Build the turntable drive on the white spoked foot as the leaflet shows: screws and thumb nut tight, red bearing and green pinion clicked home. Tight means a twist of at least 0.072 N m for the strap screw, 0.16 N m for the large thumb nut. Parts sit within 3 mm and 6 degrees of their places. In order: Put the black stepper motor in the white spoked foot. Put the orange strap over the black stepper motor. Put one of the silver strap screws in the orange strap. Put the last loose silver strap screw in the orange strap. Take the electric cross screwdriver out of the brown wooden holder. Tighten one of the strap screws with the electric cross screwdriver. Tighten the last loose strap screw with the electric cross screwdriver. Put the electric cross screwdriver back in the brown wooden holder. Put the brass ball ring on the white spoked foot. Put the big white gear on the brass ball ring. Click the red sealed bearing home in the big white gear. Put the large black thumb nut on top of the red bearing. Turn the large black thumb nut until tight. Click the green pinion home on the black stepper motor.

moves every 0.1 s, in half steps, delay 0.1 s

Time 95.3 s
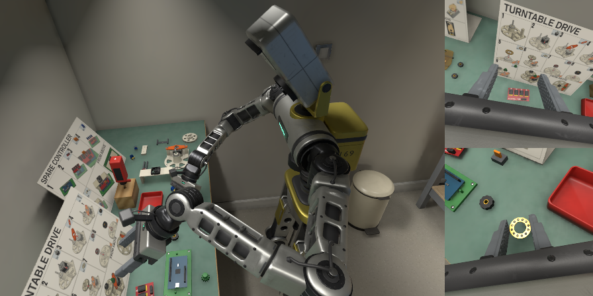C538 R439715433454571446424500565033e500676525 L433647339426566487483500598066e535628312

R486440590500522500500
R486450594500522500500
R485460601500524500500
R484476605500526500500e535464557
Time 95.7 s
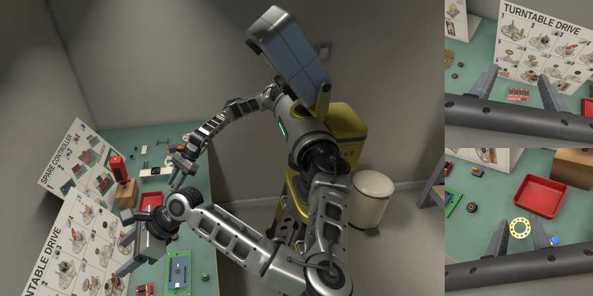C538 R436702452446571454435500576033e505669538 L433647339426566487483500598066e535628312

R485486608500526500500
R484494610500526500500
R484498610500526500500
R484500610500526500500
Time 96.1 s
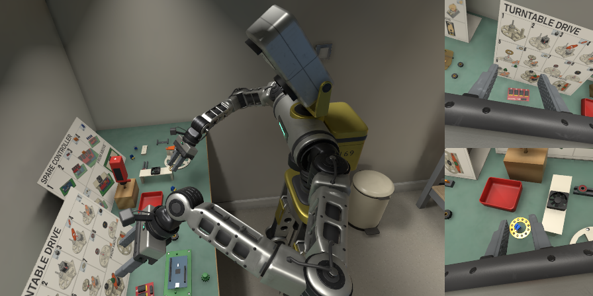C538 R433699476438571465451500587033e513662550 L433647339426566487483500598066e535628312

R486502611500526500500
R486502611502526501500
R487500609502526501500
R488500594500524500500
